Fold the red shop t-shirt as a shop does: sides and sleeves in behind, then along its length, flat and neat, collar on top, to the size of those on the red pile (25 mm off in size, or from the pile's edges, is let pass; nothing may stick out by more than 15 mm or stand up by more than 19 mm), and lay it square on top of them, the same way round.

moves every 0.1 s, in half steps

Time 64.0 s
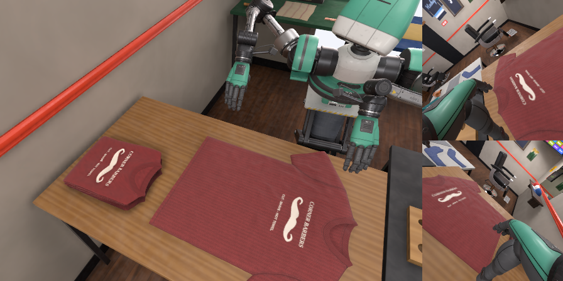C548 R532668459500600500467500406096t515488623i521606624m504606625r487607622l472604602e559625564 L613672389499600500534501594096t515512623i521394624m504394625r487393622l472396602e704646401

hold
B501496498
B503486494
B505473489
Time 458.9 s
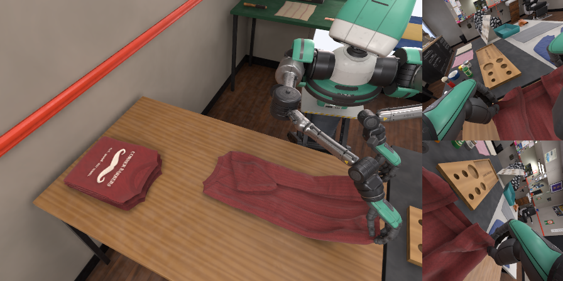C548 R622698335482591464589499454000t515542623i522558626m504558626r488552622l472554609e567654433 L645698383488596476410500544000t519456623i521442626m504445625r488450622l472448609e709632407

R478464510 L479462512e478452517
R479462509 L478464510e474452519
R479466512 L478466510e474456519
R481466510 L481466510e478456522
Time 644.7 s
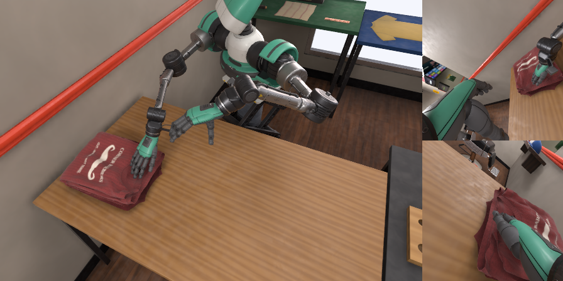C548 R439727431507599509443512419030t555604574i527643597m504654601r482644597l460623585e460671531 L488649390471592474595530499096t515512623i521394624m504394625r487393622l472396602e593652426

Rm500499502
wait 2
R503502501m501498502
R506502501
R507502500
R506502498
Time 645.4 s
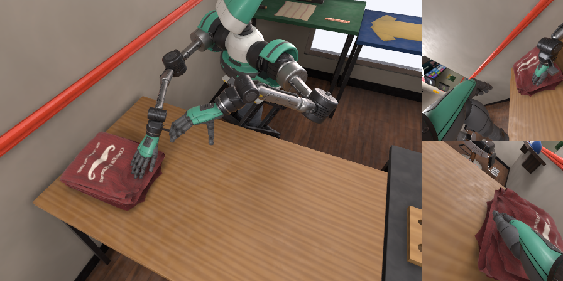C548 R440728431507599509443511419030t555604574i527643597m504654601r482644597l460623585e460672531 L488649390471592474595530499096t515512623i521394624m504394625r487393622l472396602e593652426

R506502498m501498502
R507502500
R509502499
R507502500
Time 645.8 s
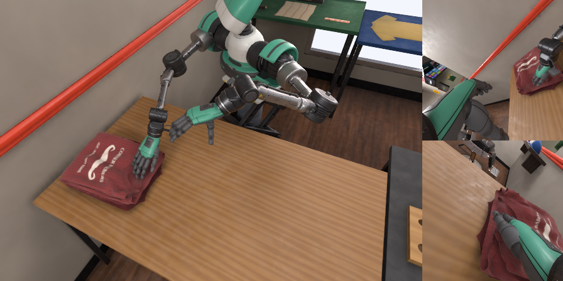C548 R441728430507599509443511419030t555604574i527643597m504653601r482644597l460623585e460672531 L488649390471592474595530499096t515512623i521394624m504394625r487393622l472396602e593652426

R507502500m501498503
R507504500
R508504497
R508502497
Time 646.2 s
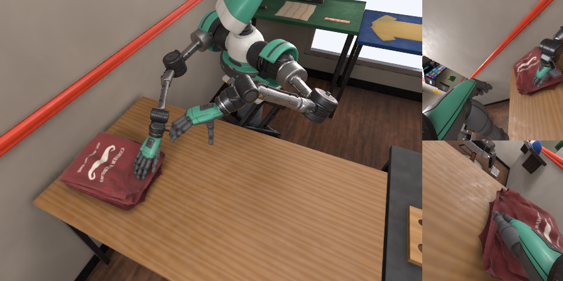C548 R442729430507599509443511419030t555604574i527643597m504654602r482645597l460623585e461672530 L488649390471592474595530499096t515512623i521394624m504394625r487393622l472396602e593652426

R507502500m502498503
R507502500
R506504498
R506502498
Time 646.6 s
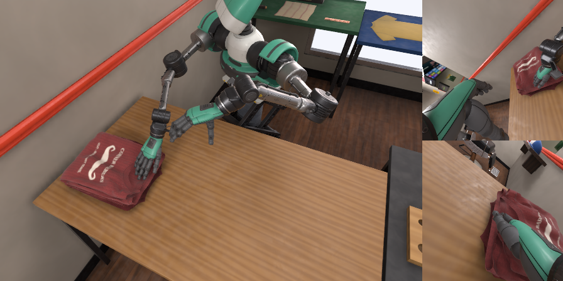C548 R443729430507599509443511419030t555604574i527643597m503654602r482645597l460623585e461672530 L488649390471592474595530499096t515512623i521394624m504394625r487393622l472396602e593652426

R504502499m503498502r501500501
hold
R501502502m503498501
Rm503498501
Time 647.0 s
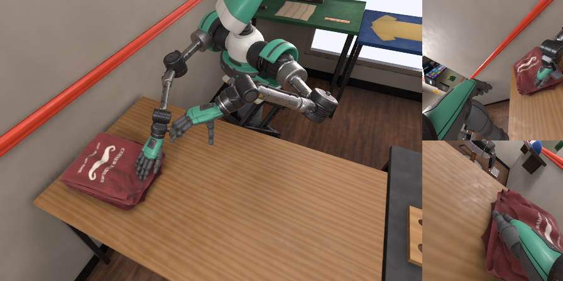C548 R444729429507599509443511419029t555604574i527643597m504652604r483645597l460623585e461672530 L488649390471592474595530499096t515512623i521394624m504394625r487393622l472396602e593652426

Rm503498501
Rm503498500
hold
Rm503501496
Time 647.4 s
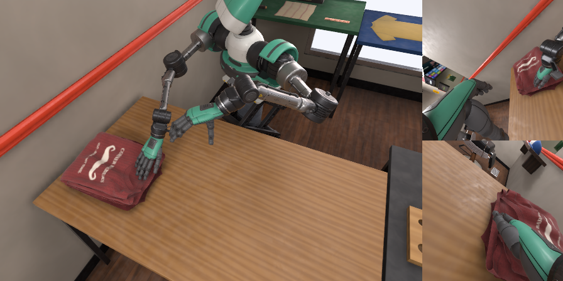C548 R444729430507599509443511419029t555604574i527643597m504652602r483645598l460623585e461672530 L488649390471592474595530499096t515512623i521394624m504394625r487393622l472396602e593652426

Rm503501496r499500500
hold
Rm502501499
Rm501502499
Rm500501500r501499501
Rm499499503
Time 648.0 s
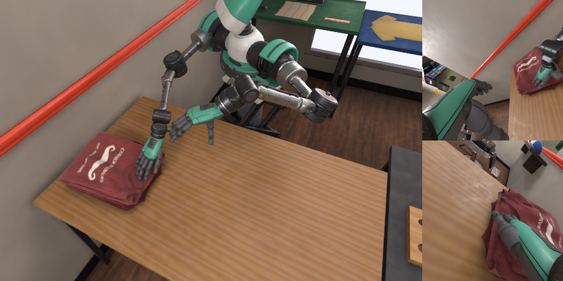C548 R444729430507599509443511419031t555604574i527644597m507656597r482646597l460623585e461672530 L488649390471592474595530499096t515512623i521394624m504394625r487393622l472396602e593652426

R500496500m499497504
R500486500m499496506
R500476500500498500500m499495506r501499501
R499468503m499496505
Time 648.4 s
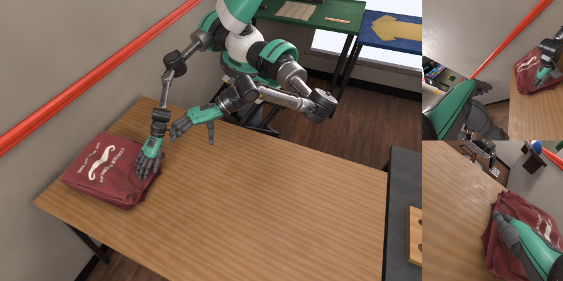C548 R444727430507599509443511418029t555604574i527643597m505653602r483645598l460623585e461671530 L488649390471592474595530499096t515512623i521394624m504394625r487393622l472396602e593652426

R501464502m499498503
R500460500498500501500m499502499r500501499e491476504
R499458503m500502498
R498454504498500504500m500501498
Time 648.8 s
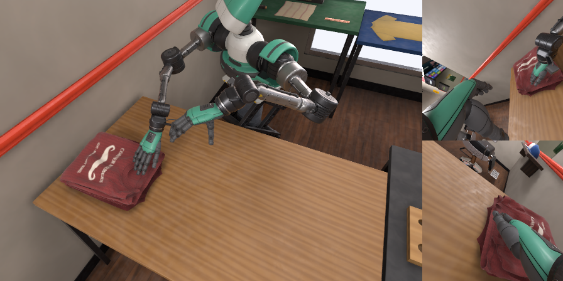C548 R444719430506599508444510418030t555604574i527643597m504653603r483645597l460623585e458667531 L488649390471592474595530499096t515512623i521394624m504394625r487393622l472396602e593652426

R499454503498500504500m500502497e488474508
R499452506496500505500m500503496e483472514
R498452511493502504500m500503497
R497450514490502507500m500503497
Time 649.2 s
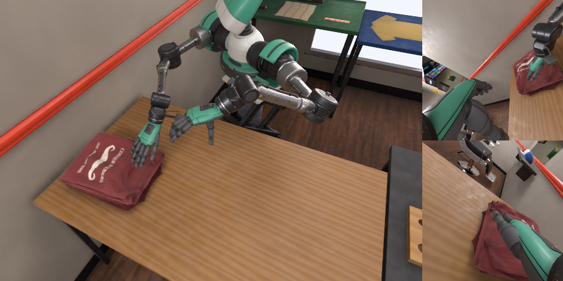C548 R444709431503600505443506418029t555604574i527643597m504652604r483645597l460623585e455662534 L488649390471592474595530499096t515512623i521394624m504394625r487393622l472396602e593652426

R494448516489504509500
R494450521489504509500m500502497
R494452523488504510500
R494454523484504513500
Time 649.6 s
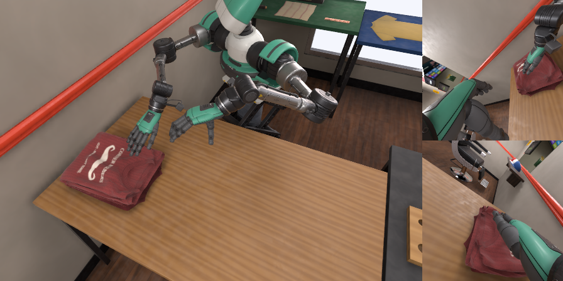C548 R442699435495600496441494420029t555604574i527643597m504653603r483645597l460623585e449659541 L488649390471592474595530499096t515512623i521394624m504394625r487393622l472396602e593652426

R492456524483504514500m500501498
R492456527483506514500e476482540
R491458530482506512500m500501498
R493462529482506512500m500503497
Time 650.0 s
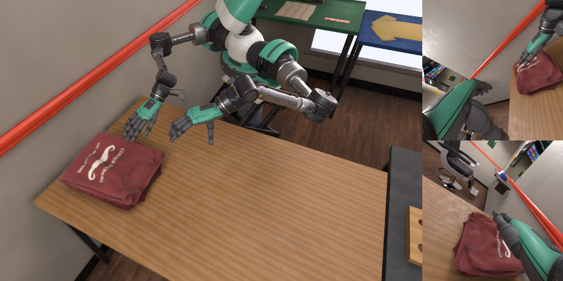C548 R440689440485597484439478424028t555604574i527643597m504651605r483645597l460623585e443656550 L488649390470592474595530499096t515512623i521394624m504394625r487393622l472396602e593652426

R493468529484506513500
R492468527484506513500
R492472524484506513500
R494476523486504512500m500502497
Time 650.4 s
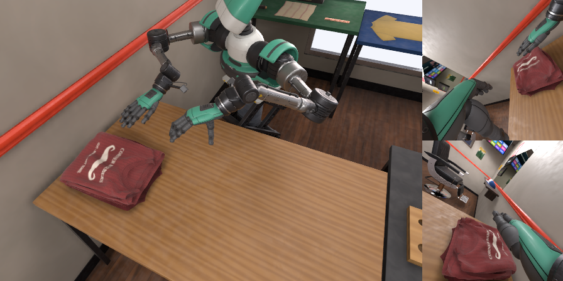C548 R438683445475593473439463430029t555604574i527643597m504653603r483645597l460623585e440656557 L488649390471592474595530499096t515512623i521394624m504394625r487393622l472396602e593652426

R495482518489504509500
R497490509
Rm500501498
Rm500502497
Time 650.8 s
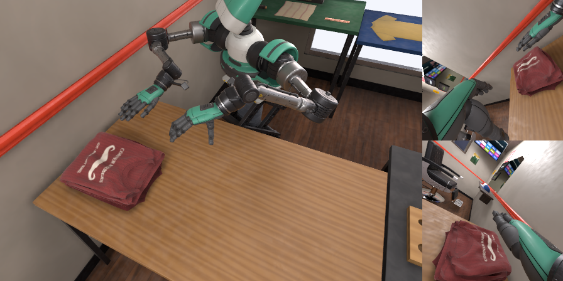C548 R437680448471590469439457433029t555604574i527643597m504651605r483645597l460623585e439656560 L488649390471592474595530499096t515512623i521394624m504394625r487393622l472396602e593652426

hold
Rm500503496
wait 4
R489504498
R475510495502500499500
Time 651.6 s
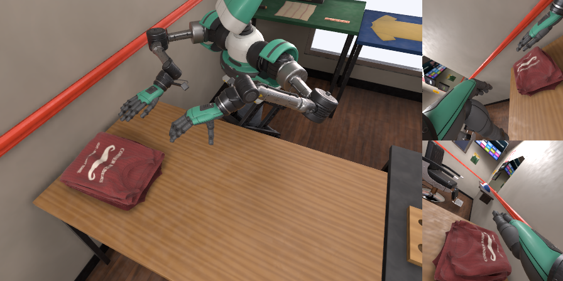C548 R437681447471590469439457433028t555604574i527643597m504651606r483645597l460623585e439656560 L488649390471592474595530499096t515512623i521394624m504394625r487393622l472396602e593652426

R465514494e500500500
R464516493501502497500
R461518492502502496500
R458522492503502498500
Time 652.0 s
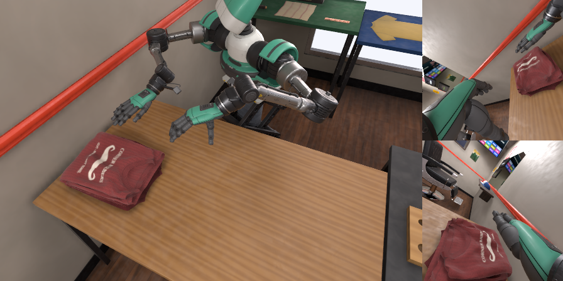C548 R429684446472592471438460433028t555604574i527643597m504651606r483645597l460623585e439657560 L488649390471592474595530499096t515512623i521394624m504394625r487393622l472396602e593652426

R457524493503502498500
R457526493
R457528493502502496500
R457532493502502496500
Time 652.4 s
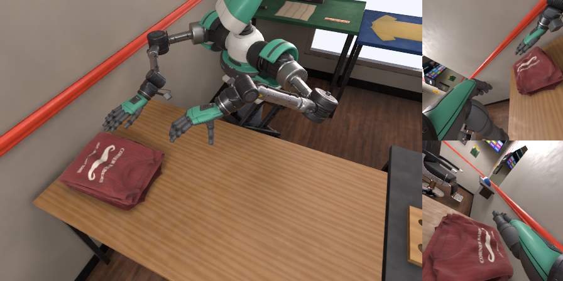C548 R420690444474593473436463433028t555604574i527643597m504651606r483645597l460623585e439659558 L488649390471592474595530499096t515512623i521394624m504394625r487393622l472396602e594652426

R458534494503502498500e503508491
R459536496503502498500e503506491
R462538497503500498500
R464540500502500496500
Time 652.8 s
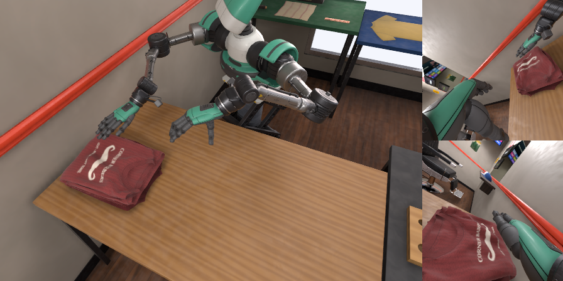C548 R411697443476594476435466433028t555604574i527643597m504651606r483645597l460623585e440661556 L488649390471592474595530499096t515512623i521394624m504394625r487393622l472396602e593652426

R467542500504502495500
R468542502
R472542502503500498500
R474542505505500497500
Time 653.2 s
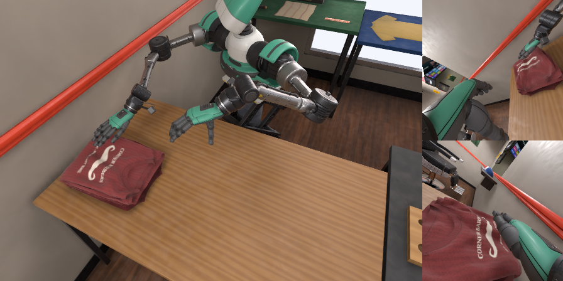C548 R404706443479595478433470432028t555604574i527643597m504651606r483645597l460623585e441665555 L488649390471592474595530499096t515512623i521394624m504394625r487393622l472396602e593652426

R478542507504500495500
R479544509504500495500
R481546508504500495500
R486546507505500497500e506510491
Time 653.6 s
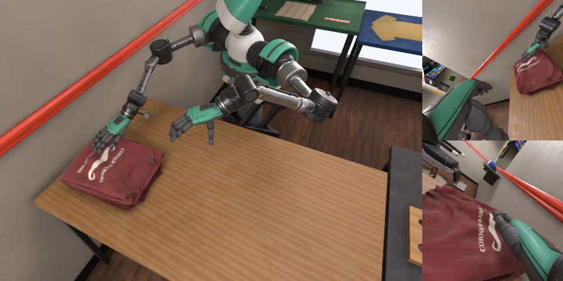C548 R400716444482597482432474431028t555604574i527643597m504651606r483645597l460623585e443669553 L488649390471592474595530499096t515512623i521394624m504394625r487393622l472396602e593652426

R490546507
R494540506502500499500
R499538503
R501536502
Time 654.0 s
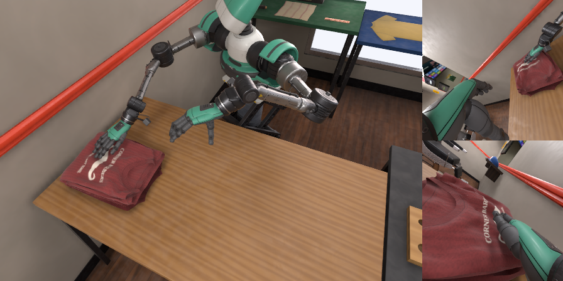C548 R398725445483597483432476431028t555604574i527643597m504651606r483645597l460623585e444672552 L488649390471592474595530499096t515512623i521394624m504394625r487393622l472396602e593652426

R502532503
R502526503
R501516502
Rm500503496
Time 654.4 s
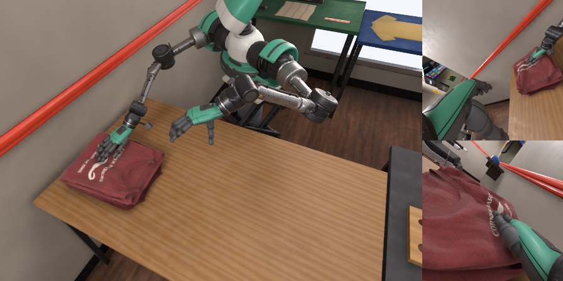C548 R399730445483597483432476431029t555604574i527643597m504651605r483645597l460623585e445674552 L488649390471592474595530499096t515512623i521394624m504394625r487393622l472396602e593652426

Rm500503495
Rm500504495
Rm500504494
R502500503
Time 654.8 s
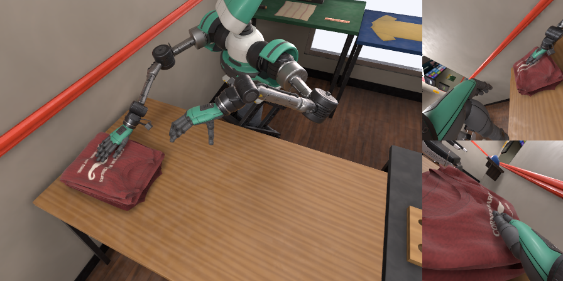C548 R399730445483597483432476431030t555604574i527643597m504653602r483645597l460623585e445674552 L488649390471592474595530499096t515512623i521394624m504394625r487393622l472396602e593652426

R503500505m500503494
R504500507m500503493
R506500506m500504492
R506500506m500500498
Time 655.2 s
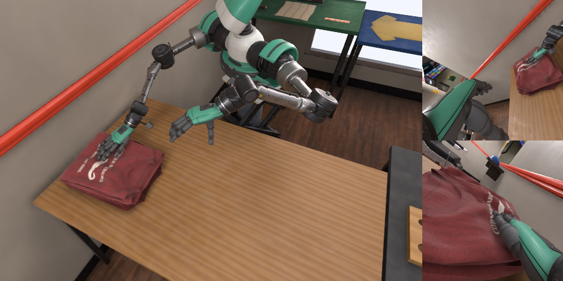C548 R400731447483597483432476431031t555604574i527643597m504657596r483645597l460623585e444675553 L488649390471592474595530499096t515512623i521394624m504394625r487393622l472396602e593652426

R504500507m500498504
R504498507m500495507
R504498507m500497504
R503498505
